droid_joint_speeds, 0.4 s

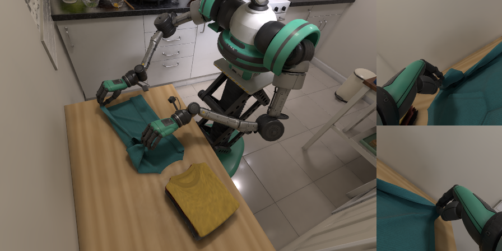R joints 54 48 -74 92 -24 -40 98, 653 -194 833, 61 4 -79, 79 2 61, 0, tips 12 47 121, 17 59 126, 4 56 126, -12 50 122, -27 51 110. L joints 20 23 -38 106 -34 -51 62, 587 107 852, 62 4 -78, -78 -4 -62, 0, tips 15 -52 120, 24 -57 126, 4 -48 122, -12 -49 122, -27 -51 109. Torso joints 249. Base. Camera 749 517 1485, -43 -49 -76, -82 56 11

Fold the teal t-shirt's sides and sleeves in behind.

[-0.02, -0.01, 0.01, 0.01, -0.04, -0.04, 0.02, 1.00, 0.000, 0.000, 0.000, 0.000, 0.000, 0.000, 0.000, 0.000, 0.000, 0.000, 0.000, 0.000, 0.000, 0.000, 0.000, 0.00, 0.00, -0.02, 0.06, 0.03, -0.01, -0.05, 1.00, 0.000, 0.000, 0.000, 0.000, 0.000, 0.000, 0.000, 0.000, 0.000, 0.000, 0.000, 0.000, 0.000, 0.000, 0.000, 0.000, 0.000, 0.000, 0.000]
